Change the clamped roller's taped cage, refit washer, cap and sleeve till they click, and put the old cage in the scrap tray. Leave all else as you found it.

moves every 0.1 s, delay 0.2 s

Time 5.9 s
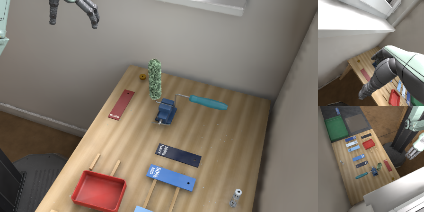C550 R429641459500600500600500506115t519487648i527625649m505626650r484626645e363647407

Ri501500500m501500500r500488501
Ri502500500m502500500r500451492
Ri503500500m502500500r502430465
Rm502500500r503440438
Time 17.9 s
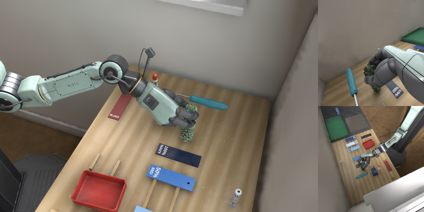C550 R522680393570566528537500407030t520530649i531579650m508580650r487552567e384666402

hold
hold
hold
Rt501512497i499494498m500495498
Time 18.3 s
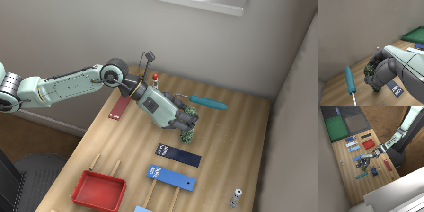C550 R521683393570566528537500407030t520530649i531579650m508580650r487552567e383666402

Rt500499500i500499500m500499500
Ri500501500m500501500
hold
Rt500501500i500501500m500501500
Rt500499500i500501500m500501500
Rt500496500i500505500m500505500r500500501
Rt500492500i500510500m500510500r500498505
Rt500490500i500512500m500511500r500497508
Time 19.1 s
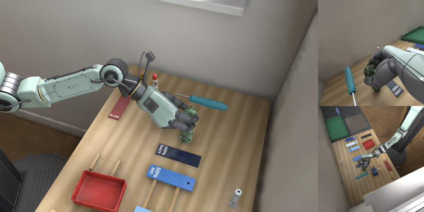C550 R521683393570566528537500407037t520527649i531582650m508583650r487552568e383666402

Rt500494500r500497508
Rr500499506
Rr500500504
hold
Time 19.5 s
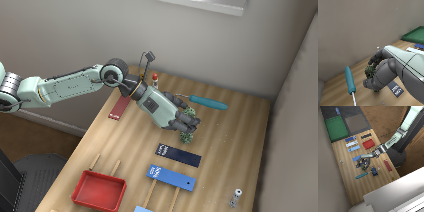C550 R521683393570566528537500407056t520518649i531594650m508593650r487548577e383666402

Ri500499500r500500502
R498498499
R496494498
R492486497
R488478496
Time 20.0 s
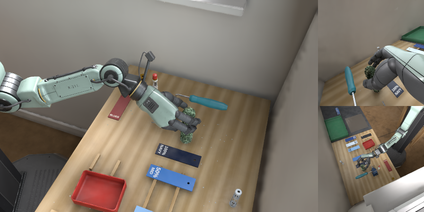C550 R521682393570566528537500407056t520518649i531594650m508594650r487548580e383666401

R488478495
R491484496
R495491498
hold
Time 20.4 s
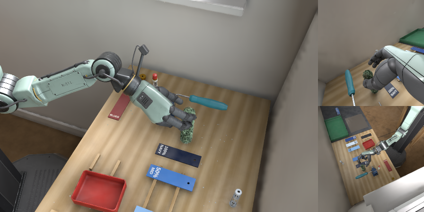C550 R516673391570566528537500407056t520518649i531593650m508594650r487548580e381667401

hold
R500500500
hold
Ri500502500m500499500
Rt500493501i498510501m499489496
Rt500482501i494521501m498469476
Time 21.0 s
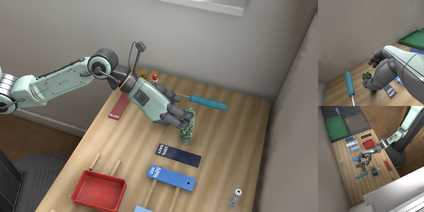C550 R515672390570566528537500407056t520518649i531593650m508594650r487548580e380667401

Rt500474500i492526499m499462453
Rt500476498i493521497m501475454
Ri494510497m501490470
Rm501499486
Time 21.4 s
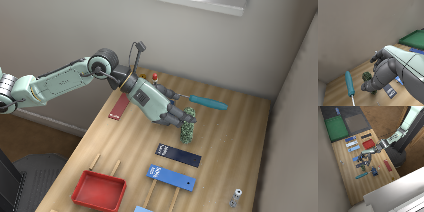C550 R515672390570566528537500407072t520496650i524619651m507557614r487548580e380667401

Rm500498492
Rm500500495
R498499500500499501500t500508501i500497501
R496497501499498502500t500511501i500494501m500500499
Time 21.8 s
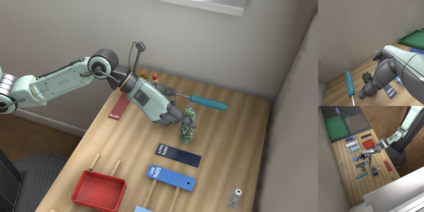C550 R515672390570566528537500407082t520487647i520625648m508552591r487548580e380667401

R492494503498496504500t500513501i500491501
R488490506496493507500t500511500i500490500
R485487508494491509500t500511500i500490500
R483486511493489511500t500510499i500490500
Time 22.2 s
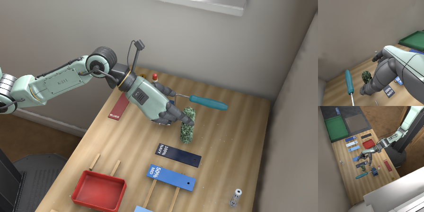C550 R513670392565570530542499409066t520500649i520616650m508552589r487548580e380667401

R483487513493488512500t500510494i500490499
R484488514492488512500t501511486i500489493
R485490516491488511500t502511482i501489488
R486491518490488510500t501506487i502491484
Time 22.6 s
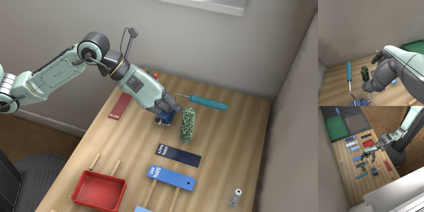C550 R504665396548582531556498417045t520514645i520603649m508552589r487548580e384666401

R487492519490488510500t501505493i502492487
R488495520490488510500t501507498i502491493
R490497521489488509500i501490498
R492498522489488509500t500508500i500495500
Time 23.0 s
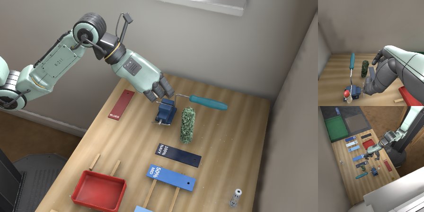C550 R497662404530592524570496429028t522524629i522589631m508552589r487548580e389665404

R495501524489488508500t500504500
R498504525488488507500t500504498i501491497m500500499r500500498
R500506524488489506500t500496500i500498500m500500501r500500499
R503508523490490505500t500499500r500500501
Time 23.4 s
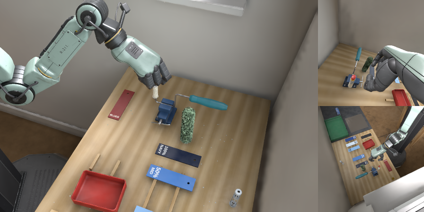C550 R494662413515598511583494444017t522532629i523582631m508552589r487548580e393663408

R504508519492492504500t500503499i500498499m501500500r500500501
R504506512495495502500t501514496i502488495m500500496r500500497
R503503506498497501500t500501500i500501500m500500499r500501500
Ri499505502m500500501r500500501
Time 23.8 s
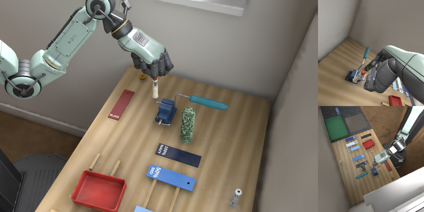C550 R494666422507600498590493457013t522533628i523577629m508552589r487548580e395662412

hold
hold
hold
R500504500
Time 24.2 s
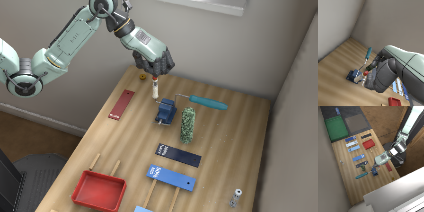C550 R495666423506600497591493458014t522533628i523579630m508552589r487548580e396662412

R500508500
R501513500
R501516500
R500515500
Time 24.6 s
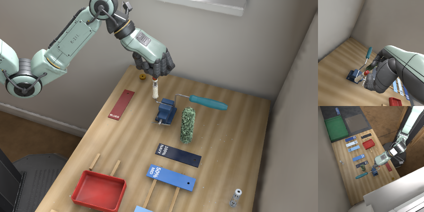C550 R495668423506600497591493458014t522532628i523580630m508552589r487548580e394662412

R500510500
R501505500
hold
R500500500
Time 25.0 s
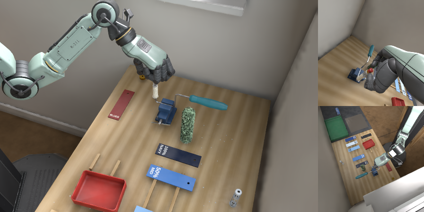C550 R495674423506600497591493458014t522532628i523580630m508552589r487548580e392663411

hold
Rt500501500i500499500
Rt500505500i500495500
hold
Ri501495500
Rt500502500i501495500
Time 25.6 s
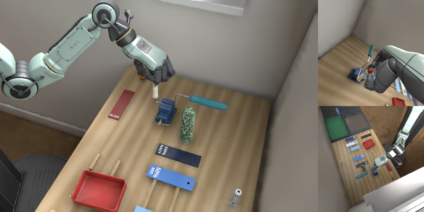C550 R495674423506600497591493458011t522535629i523577630m508552589r487548580e392663411

Ri501495500
Rt500502500i500495500
Rt500503500i500495500
Rt500498500i499500500
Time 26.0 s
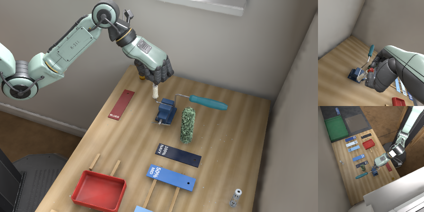C550 R495674423506600497591493458005t522538629i524571630m508552589r487548580e392663411

Rt501510495i502490494m500500498r500500498
Rt503522487i505480486m500500496r500500496
Rt504530482i506473480
Ri506474481m500500496r500500496
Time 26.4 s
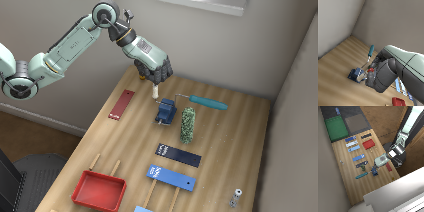C550 R495674423506600497591493458001t522540628i525568630m508552587r487549578e392663411

Rt504530481i506472480m500500496r500500497
R500499500m500500496r500500497
R500498500m500500496r500501497
R500496500i506472479m500500496r500501497
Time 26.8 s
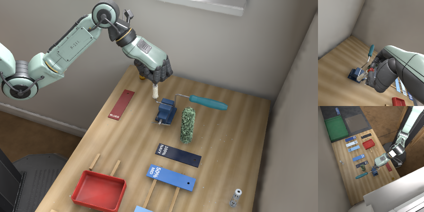C550 R495674423506600497591493458000t522541628i525568630m508552582r487549574e392663411

R500493500
R500491500i506472478m500500497r500501497
R499489500
R499493500t507530480m500501498r500501498
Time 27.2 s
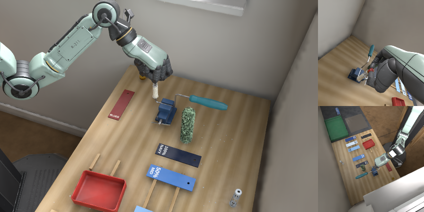C550 R496673423506600497591493458000t520541629i525568631m508552578r487550570e393663412

R500498500r500501498
hold
hold
hold
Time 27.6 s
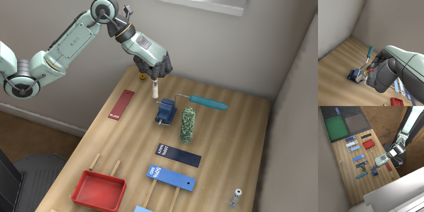C550 R495671423507600497591493458000t520541629i525568631m508553576r487551567e393663412

Rt507528481i506473479m500501499r500501500
Rt507525485i505476483r500501499
Rt506521487i504480486m500501498
R500499500t505517490i503483489m500501498r500501498
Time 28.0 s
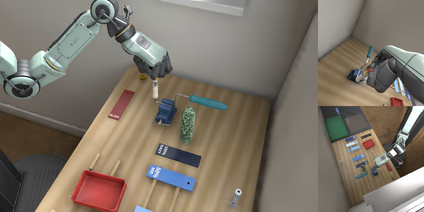C550 R495671423506600497591493458001t520541629i525568631m508554575r487552567e393663412

R500495500t504513493i503487492m500501498
R499491499t502508496i501491495m500500499
R495491493500503500500t503506497i499493496m500499501r500500501
R490496487500505500500t503505498i497494496
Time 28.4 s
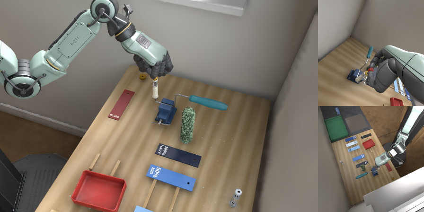C550 R495669423507600497591493458001t522541628i529567631m508555573r487552565e394662412

R485512481500506500500i500495497
R481528477499507500500t501505498i500496498m500500501
R480537477499507500500t501505498r500499501
R482541479500506500500
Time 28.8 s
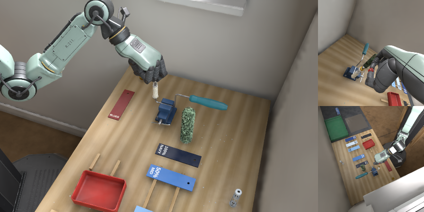C550 R489673415506600496586493450003t523539628i525568630m508554575r487553566e387665409

R484543482500505500500i501496498
R485544483500505500500
R486545485500504500500
R488545487500503500500
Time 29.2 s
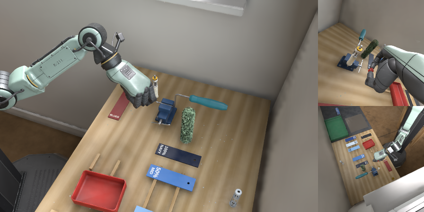C550 R482692407506600496582493443003t523539628i525568630m508554575r487552567e373668404

R490543488t501504499
R492540491500501499500
R495532495500501499500
R498523498
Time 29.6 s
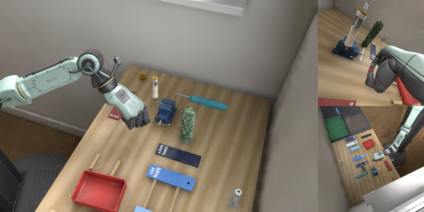C550 R477711402506600496580493441003t523539629i525568630m508554575r487552567e363669402

R500514500
R500508500
R500503500
hold
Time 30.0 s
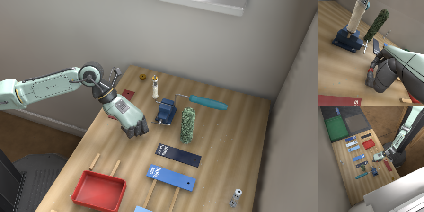C550 R477719401506600496580493440003t523539629i525568630m508554575r487552567e362669402

hold
Rt500502499i500498499
Rt500499500i500499500
Ri500501500
Rt500499500
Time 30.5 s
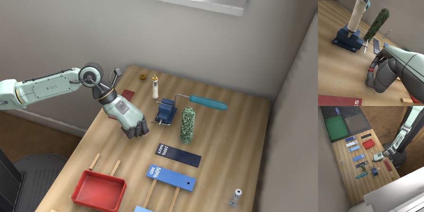C550 R477719401506600496580493440004t523538629i525568631m508554575r487552567e362669401

Rt500499500i500501500
Rt500498500i500501500
Rt500495500i499506499m500500501r500500501
Rt500491501i499511499m500499506r500498506
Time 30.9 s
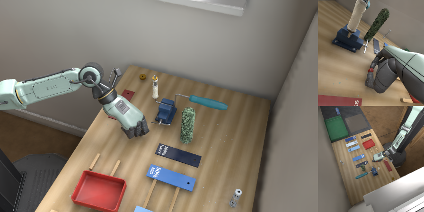C550 R477719401506600496580493440006t523537629i525570631m508554575r487552567e362669402

Rt500491501i499509500m500497509r500497508
Rt499493500m500498509r500497508
R500498500m500500507r500499506
R500494500m500501505r500500504
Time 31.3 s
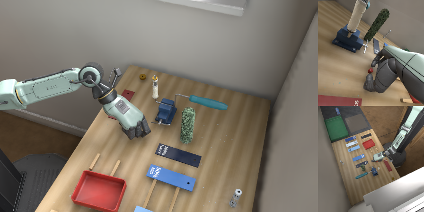C550 R477719401506600496580493440019t523528629i523580630m508552584r487548575e362669402

R500484500t500503500
R501473501t500505500m500500502
R504463503500499501500t500506500r500500501
R507457506500498502500
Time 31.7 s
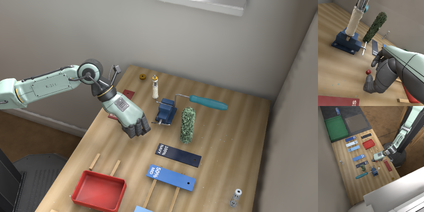C550 R477712401506600496580493440018t522529629i523580630m508553589r487548579e363669402

R511454510501497502500
R515454514501495502500
R516454516501494502500
R516455517501494502500
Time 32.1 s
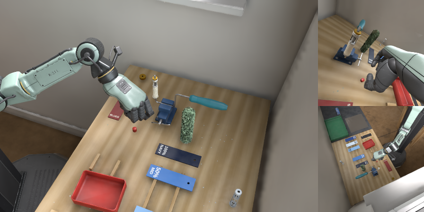C550 R481692405504600497583495444015t522532629i523580630m508552589r487548580e373668404

R518457519501494502500
R519459522501494502500
R519466523501494502500
R518474524501495501500
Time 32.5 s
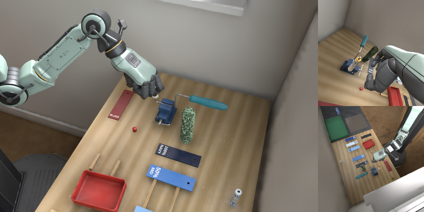C550 R489673414502600499588498452015t522532629i523580630m508552589r487548580e389664408

R515483520501496501500
R510490514
R506495508500499500500
hold
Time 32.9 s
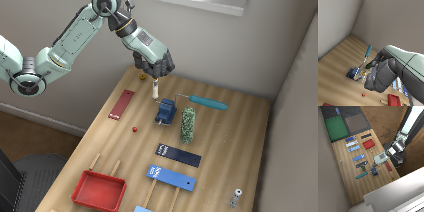C550 R495665423500600500590500457015t522532629i523580630m508552589r487548580e400660413

hold
hold
R500505499
R500511499
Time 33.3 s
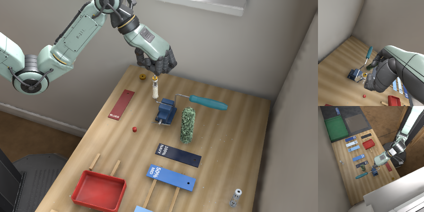C550 R496664423500600500591500458015t522532629i523580630m508552589r487548580e401659413

R500518500
R501521500
R501518500
R500513499
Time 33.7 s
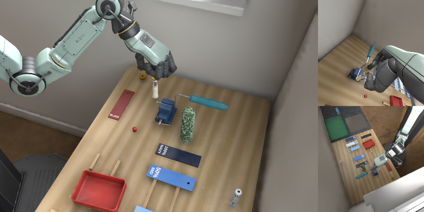C550 R496671423500600500591500458015t522532629i523580630m508552589r487548580e397661412

R500507499
R500502500
hold
hold
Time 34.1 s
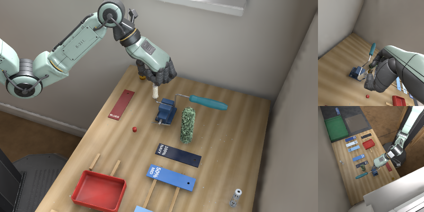C550 R496675423500600500591500458015t522532629i523580630m508552589r487548580e396662412

Rt500499500i500498500
Rt500502500i500495500
Rt500503500
Rt500504500i500495500
Rt500503500i500495500
Rt500503500i501495500
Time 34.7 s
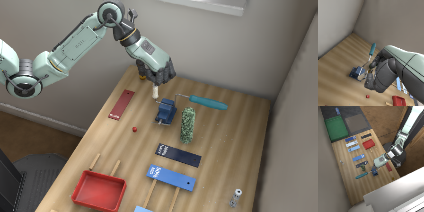C550 R496675423500600500591500458010t522535629i524575631m508552589r487548580e396662412

Rt500503500i501495500
Rt500503500i501495500
Rt500498500i500495500
Ri500495500
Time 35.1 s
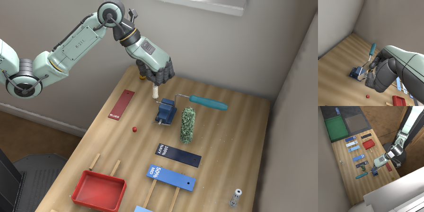C550 R496675423500600500591500458003t522538629i525569631m508552589r487548580e396662412

Rt500501499i500499499
Rt500504499i500498498m500500499r500500499
Rt501507498i501497497m500500496r500500496
hold
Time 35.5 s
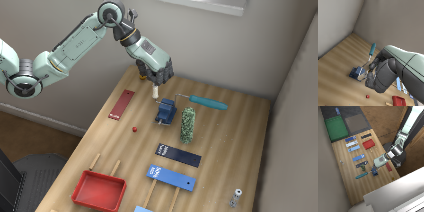C550 R496675423500600500591500458003t522537629i525567631m508552589r487548579e396662412

Rt501507498i501494498m500500496r500500496
R500498500m500500496r500500497
R500495500i501494497m500500496r500500497
R500493500m500500496r500501497
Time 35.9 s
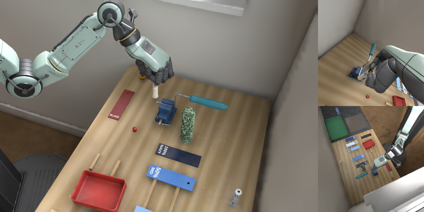C550 R496675423500600500591500458003t522538629i525567631m508553584r487549574e396662412

R500492500i501494496m500500496r500501497
R500491500t501507497m500500496r500501497
R500491500m500500497r500501497
R500491500i501494497m500501497r500501497
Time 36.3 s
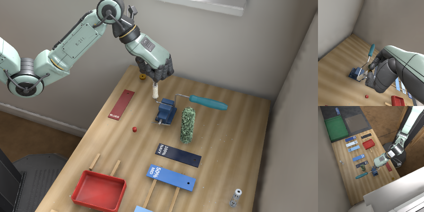C550 R496671423500600500591500457003t522538630i525567631m508553579r487550571e397661412

R500492500
R500495500r500501499
hold
hold
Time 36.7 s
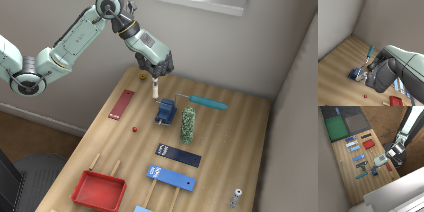C550 R496668423500600500591500458003t522538630i525567631m508554576r487551568e399660413

hold
R497504496
R494509492500501500500i501495498
R488516486500502500500t501506497i501496498
R483522481500504500500
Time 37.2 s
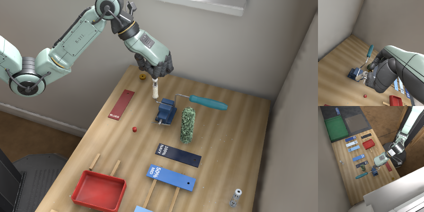C550 R495670422500600500590500457003t522538630i525567631m508554576r487551568e397661412

R480526477501505500500
R479529474500505500500t500505497m500500501
R479530474500505500500
R479530474500505500500
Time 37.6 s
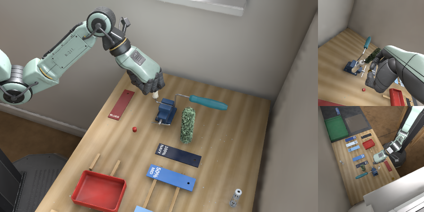C550 R487681412500600500587500451003t522538629i525567631m508554576r487551568e385666407

R479530475500505500500r500500501
R480531476500505500500
R481533477499504500500m500500501
R483535479499504500500
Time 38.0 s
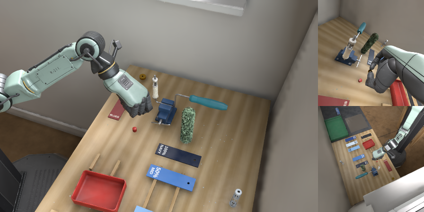C550 R477694401500600501583500445003t522538629i525567631m508554577r487551568e370669402

R485536481500503500500
R487535484500503500500
R491532490
R497526496
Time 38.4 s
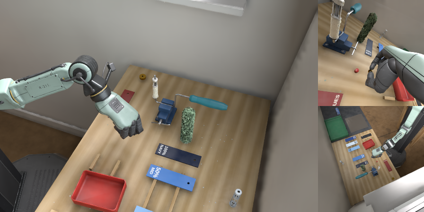C550 R471710392500600501580501441003t522538629i525567631m508554577r487551569e359669401

R499517500
R500510500
R500504500
R500501500
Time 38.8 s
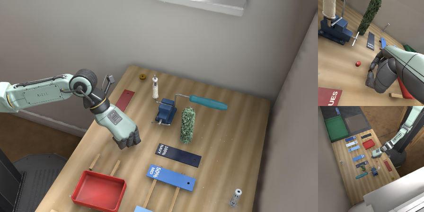C550 R470719391500600500580500440003t522538629i525567631m508554577r487551569e357669401

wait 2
Rt501503499i500498499
Rt501500500i500499500
Rt500499500i500501500
hold
Rt500498500i500502500
